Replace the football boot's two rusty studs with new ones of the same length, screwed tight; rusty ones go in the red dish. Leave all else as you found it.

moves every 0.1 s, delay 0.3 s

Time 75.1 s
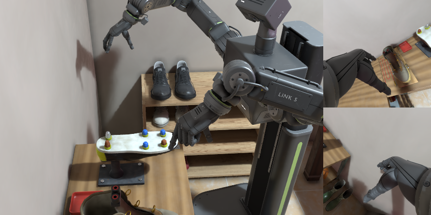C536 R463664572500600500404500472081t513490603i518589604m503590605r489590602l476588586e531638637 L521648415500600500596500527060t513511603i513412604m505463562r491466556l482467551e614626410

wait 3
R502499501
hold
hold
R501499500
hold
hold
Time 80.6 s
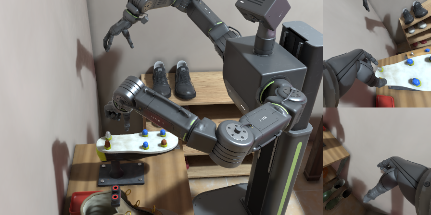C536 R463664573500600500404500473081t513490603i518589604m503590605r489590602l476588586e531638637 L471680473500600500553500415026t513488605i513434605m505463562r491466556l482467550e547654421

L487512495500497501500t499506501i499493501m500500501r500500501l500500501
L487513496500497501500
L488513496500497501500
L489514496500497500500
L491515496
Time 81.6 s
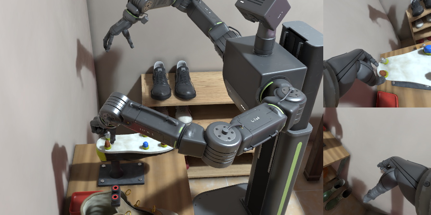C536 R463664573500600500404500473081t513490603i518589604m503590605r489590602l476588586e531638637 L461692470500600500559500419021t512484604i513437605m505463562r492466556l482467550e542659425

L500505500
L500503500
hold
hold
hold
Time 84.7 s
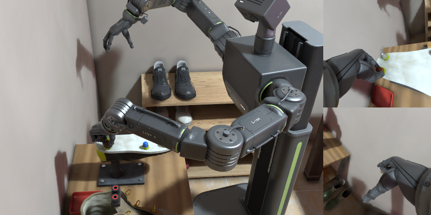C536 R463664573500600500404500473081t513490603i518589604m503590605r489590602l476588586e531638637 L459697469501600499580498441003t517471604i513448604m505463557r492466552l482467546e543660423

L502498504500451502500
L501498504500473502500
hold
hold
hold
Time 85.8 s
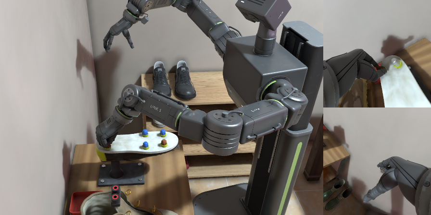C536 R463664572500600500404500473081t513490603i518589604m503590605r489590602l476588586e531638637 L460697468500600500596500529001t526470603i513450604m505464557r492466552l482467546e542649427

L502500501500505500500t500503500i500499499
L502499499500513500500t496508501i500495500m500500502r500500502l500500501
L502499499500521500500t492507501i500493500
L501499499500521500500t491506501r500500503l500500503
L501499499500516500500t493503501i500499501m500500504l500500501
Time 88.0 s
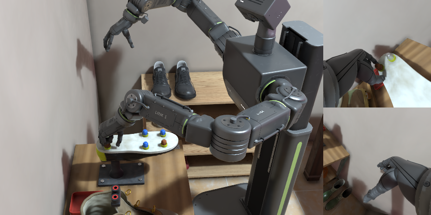C536 R463664573500600500404500473081t513490603i518589604m503590605r489590602l476588586e531638637 L462697467500600500600500500018t513481605i513437606m505464562r492467555l482467550e547650421

L529498523
L528499489t506495500
L516499462t502498500
L492500461t500499500
L474500476i499504499
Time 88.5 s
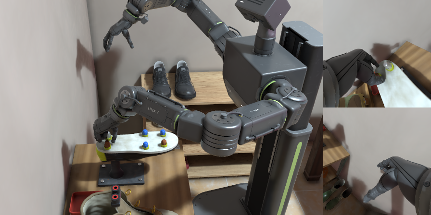C536 R463664573500600500404500473081t513490603i518589604m503590605r489590602l476588586e531638637 L461697475500600499600500500017t512482605i513440606m505464562r492467555l482467550e544650424

L474500511t499500500i499504499e479500523
L487499538
L511499540
L529498523t506497500
L528499489t507494499
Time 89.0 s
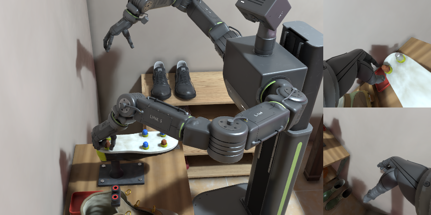C536 R463664572500600500404500473081t513490603i518589604m503590605r489590602l476588586e531638637 L456697467501600500600499500016t512481605i513441605m505464562r492467555l482467550e542651426

L516499462t502498499
L492500461e509503490
L475500476t499501500
L475499511
L487499538
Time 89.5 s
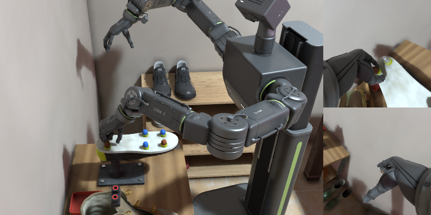C536 R463664573500600500404500473081t513490603i518589604m503590605r489590602l476588586e531638637 L463696471499600500600501499017t513480604i513437606m506464562r492467555l482467550e546650422

L510499539
L529499523e506493495
L528499489t506494500
L516499462t502498500
L492499461
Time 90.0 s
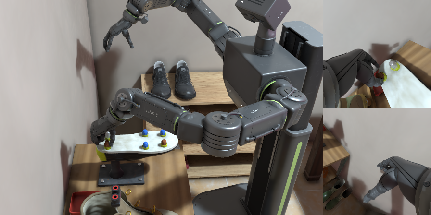C536 R463664573500600500404500472081t513490603i518589604m503590605r489590602l476588586e531638637 L458697474500600499600500500018t510483604i512441605m506464562r492467555l482467550e542650426

L474500476
L475500511
L487499538e477496527
L511499539
L529499523
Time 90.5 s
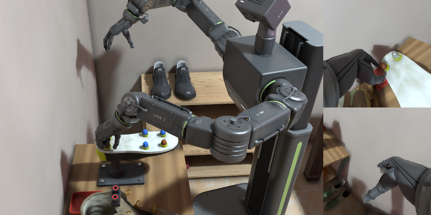C536 R463664572500600500404500473081t513490603i518589604m503590605r489590602l476588586e531638637 L458697465500600500600500500015t513480604i512441605m506464562r492467555l482467550e544651424

L528499489t506495500
L516499462t501498500
L492499461
L475500476t499500500e491505508
L475500511e479499523
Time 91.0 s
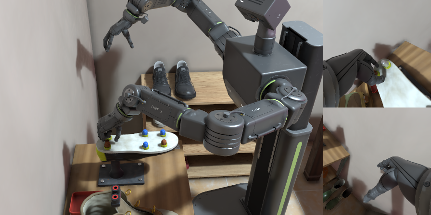C536 R463664573500600500404500473081t513490603i518589604m503590605r489590602l476588586e531638637 L463697472500600499600500500016t513481604i512441605m506464562r492467555l482467550e546650422

L487499538
L510499539
L529498523t506498500
L528499489t506495500
L516499462t502498500
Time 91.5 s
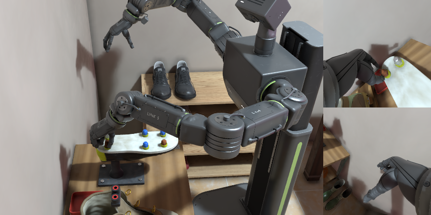C536 R463664572500600500404500472081t513490603i518589604m503590605r489590602l476588586e531638637 L456697471501600500600499500021t505486604i512441605m506464562r492467555l482467550e542649427

L492499461t500499500e509503490
L474500476
L475499511
L487499538
L511499539
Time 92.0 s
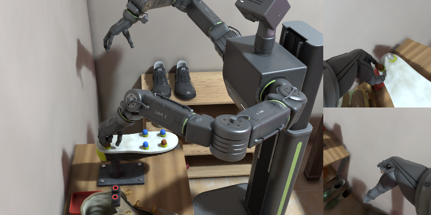C536 R463664573500600500404500473081t513490603i518589604m503590605r489590602l476588586e531638637 L462696467500600500600500500017t513480604i512438606m506464562r492467555l482467550e547650421

L529499523e507494494
L528499489t506495500e519496480
L516499462t501499500e523500476
L492499461
L474500476
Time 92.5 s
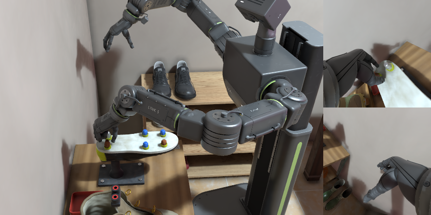C536 R463664573500600500404500473081t513490603i518589604m503590605r489590602l476588586e531638637 L461696475500600499600500500016t512481604i512441605m506464562r492467555l482467550e544649424

L474500511
L487500538
L511499539
L529498523t506497500e507493494
L528498489t506494500e520494480
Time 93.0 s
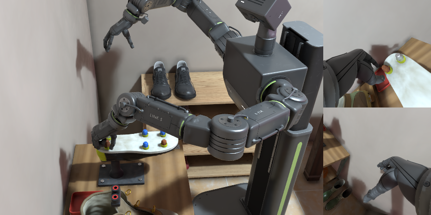C536 R463664572500600500404500473081t513490603i518589604m503590605r489590602l476588586e531638637 L457696465500600500600500500016t513481604i512441605m506464562r492467555l482467550e544650424

L517499462t502498500
L501500463
L489501478
L489500502
L493499516500503500500
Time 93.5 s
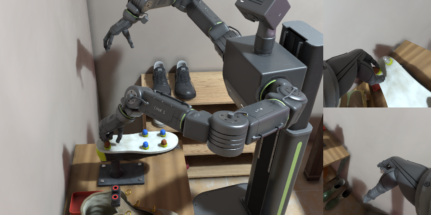C536 R463664573500600500404500473081t513490603i518589604m503590605r489590602l476588586e531638637 L463696469500600499600500499018t513480604i513435606m505464562r492467555l482467550e547649421

L498499516500518500500
L500499510500536500500
L501499502500549500500
L501499499501555501500
L501499499501557501500
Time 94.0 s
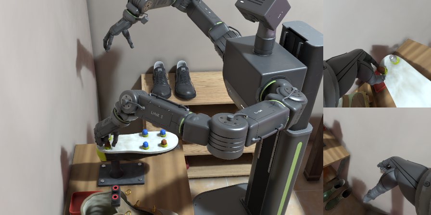C536 R463664573500600500404500473081t513490603i518589604m503590605r489590602l476588586e531638637 L460696469500600500600500494015t513480604i512441605m506464562r492467555l482467550e545650423

L501499500501555501500e485520515
L501499501501543501500
L501499500501527501500
L502499500501514501500
hold
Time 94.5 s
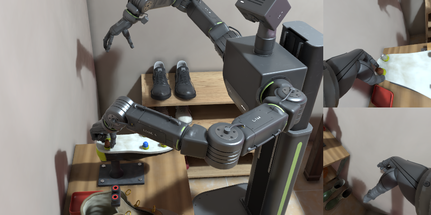C536 R463664573500600500404500473081t513490603i518589604m503590605r489590602l476588586e531638637 L460696470501600499564499424015t513480604i512441605m506464562r492467555l482467550e541659426

L502500499
hold
hold
hold
L502500499499492500500t499495500i500505500
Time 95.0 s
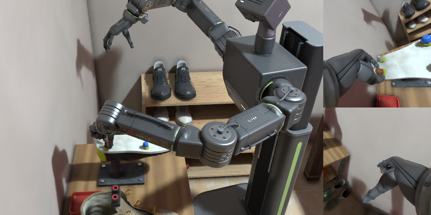C536 R463664573500600500404500473081t513490603i518589604m503590605r489590602l476588586e531638637 L460696470500600500550500413015t513480604i512441605m506464562r492467555l482467550e540660427

L502500499500486500500t500490500i501510500
L502500498500487500500t500495499i501504499
L502500499500494500500t500499500i500501500
L502500499500498500500t500497499i500504499
L502500500500496500500t501491498i501510498m500500498r500499499l501500499
L501499499500478500500t501486496i502515496m500500497r500500497l501500498
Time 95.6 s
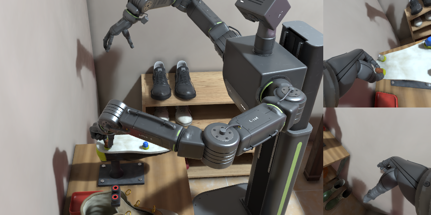C536 R463664573500600500404500473081t513490603i518589604m503590605r489590602l476588586e531638637 L460696470500600500559500419006t513474605i513447605m506464562r492467555l482467550e542660425

L501499499499457500500t501486496i502515495e513479489
L502499499500442501500m500500497l501500498
L502499499500435501500r500500498l500500498
L502499499501432501500i503515495m500500497r500500498
L501499499500429501500r500500498l500500498e486473524
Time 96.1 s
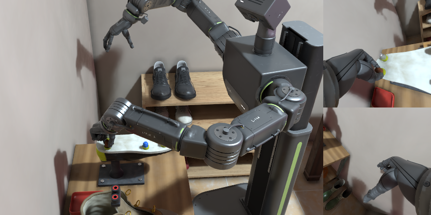C536 R463664573500600500404500473081t513490603i518589604m503590605r489590602l476588586e531638637 L460697470501600499575499434004t513473604i513448605m506463560r492466553l482467548e544657423

L501499500500427502500e479467538
L501498500499427502500t503488496m500500498r500500498l500499498e475458554
L502498499498427501500e474455569
L502497499498431500500e476460578
L502495499498446501500t503487495m500499498r500499499l500499499e482472567
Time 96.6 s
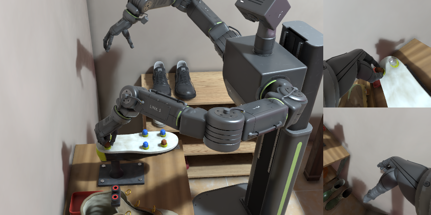C536 R463664573500600500404500473081t513490603i518589604m503590605r489590602l476588586e531638637 L460697470502600501597498525004t511472604i514448606m506463556r492467551l482467545e542645428

L501493499498464501500e489485547
L502491499499483501500
L502490499500495500500r499499499
L502492499
hold
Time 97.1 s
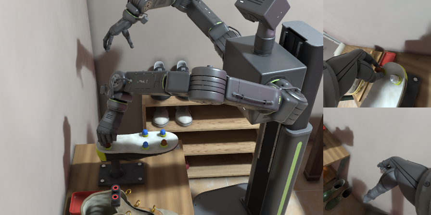C536 R463664573500600500404500473081t513490603i518589604m503590605r489590602l476588586e531638637 L460696470500600500542500591004t513472604i514448605m506462553r492466548l482465543e534630455

L501498500499501500500
L501499500
hold
Lr500499499
L499496495501500500500
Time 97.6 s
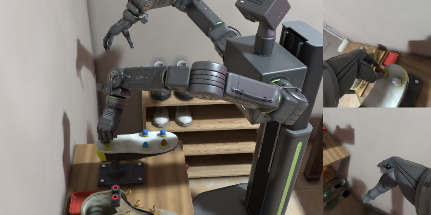C536 R463664573500600500404500473081t513490603i518589604m503590605r489590602l476588586e531638637 L460693469500600500540500592004t513472604i514448605m506462553r491465548l482465543e534629455

L495492487
L487491474502500500500
L478496460504500501500
L472505449506500502500
L469515444507500502500
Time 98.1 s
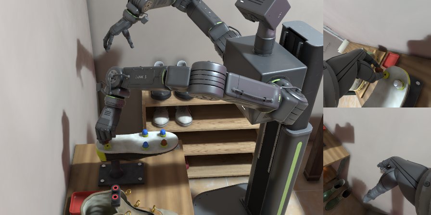C536 R463664573500600500404500473081t513490603i518589604m503590605r489590602l476588586e531638637 L458691466500600500541500591004t513472604i514448605m506462553r491464547l482465543e534630454

L472527448508500502500
L478541457508500503500t503486496
L486553470508500503500
L493562482508500503500
L498562491507500503500e495544491
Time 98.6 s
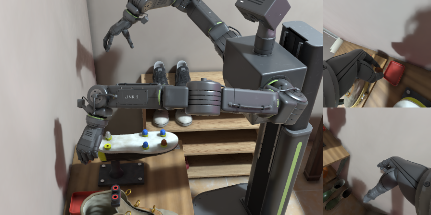C536 R463664573500600500404500473081t513490603i518589604m503590605r489590602l476588586e531638637 L446699447499599511541491591004t513472604i514448605m506462553r491464547l482465543e531642448

L501558497505500502500
L502548499
L502536499
L501523500501500501500
hold
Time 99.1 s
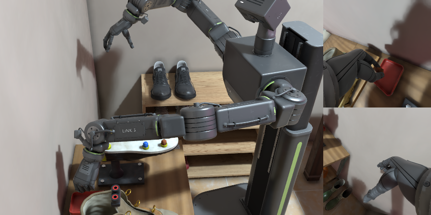C536 R463664573500600500404500473081t513490603i518589604m503590605r489590602l476588586e531638637 L443721442496598519541484590005t515473604i514448605m506462553r491464547l482465543e530656445

hold
hold
hold
L502506499
L502513499
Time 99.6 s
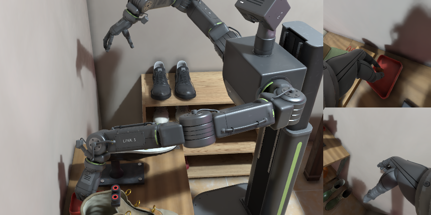C536 R463664573500600500404500473081t513490603i518589604m503590605r489590602l476588586e531638637 L443729443496598520541483590005t515473604i514448605m506462553r491464547l482465543e529662445

L502517499
L502516500
L502511500
L502507500
hold
hold
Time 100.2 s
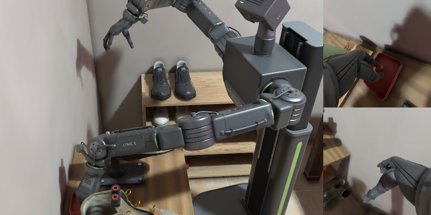C536 R463664573500600500404500473081t513490603i518589604m503590605r489590602l476588586e531638637 L443733442496598520541483590005t515473604i514448605m506462553r491464547l482465543e529666446

hold
hold
Lt500493498i500508498
Lt500501500i500501500
L502498499i500499500
L502495499t500501500i500499500
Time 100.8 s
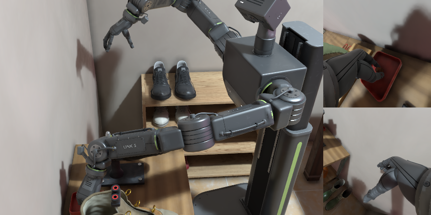C536 R463664573500600500404500473081t513490603i518589604m503590605r489590602l476588586e531638637 L443735442496598520541483590005t515473604i514448605m506462553r491464547l482465543e529667447

L502484499t500501500i500498500
L502471500499501500500t500503500i500497500
L501454500499502500500t499508500i500492500m500501503r500500502l500500501
L502442500498504500500t499509500m500501506r500501503l501502503
L502433501498505501500i499494500m500501506r500501506l500502504
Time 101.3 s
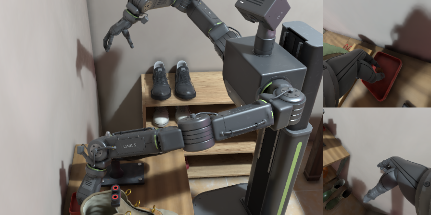C536 R463664573500600500404500473081t513490603i518589604m503590605r489590602l476588586e531638637 L443733442495598520541483590008t514475605i514446606m506462553r491464547l482465543e529664445

L504431503498507501500t499503500m500500505r500501505l500501502
L509434511498507501500m500500504r500500503l500500501
L516441522497508501500r500500502l501500501
L526456536497508501500e514458494
L533473547496509500500l500500501e515462496
